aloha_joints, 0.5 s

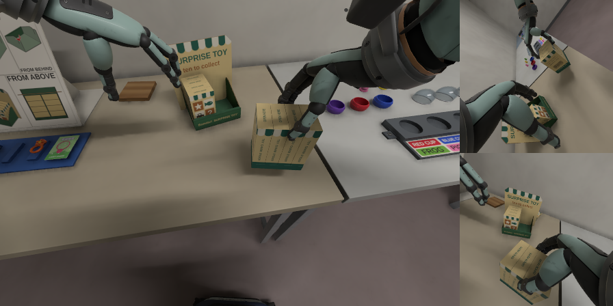R joints 150 79 -94 127 118 -70 110, 494 -71 156, -13 41 -90, 99 3 -13, 57, tips 13 5 104, 17 75 105, 3 75 105. L joints 131 86 -72 114 137 -78 17, 524 146 188, 15 5 -99, -42 91 -2, 80, tips 12 7 104, 17 -86 105, 3 -86 105. Torso joints 59. Base. Head 3 29. Camera 297 4 325, 60 4 -80, 4 -100 -2
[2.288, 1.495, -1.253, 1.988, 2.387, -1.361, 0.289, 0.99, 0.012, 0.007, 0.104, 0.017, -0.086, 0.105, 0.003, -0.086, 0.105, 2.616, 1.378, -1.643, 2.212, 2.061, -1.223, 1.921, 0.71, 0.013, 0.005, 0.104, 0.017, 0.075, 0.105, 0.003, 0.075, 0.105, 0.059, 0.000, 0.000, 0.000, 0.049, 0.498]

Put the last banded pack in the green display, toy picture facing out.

[2.359, 1.625, -1.196, 2.122, 2.524, -1.448, 0.381, 1.00, 0.012, 0.007, 0.105, 0.017, -0.086, 0.105, 0.003, -0.086, 0.105, 2.655, 1.441, -1.653, 2.044, 2.135, -1.490, 2.110, 0.53, 0.013, 0.014, 0.104, 0.017, 0.070, 0.105, 0.004, 0.070, 0.105, 0.060, 0.000, 0.000, 0.000, 0.050, 0.498]
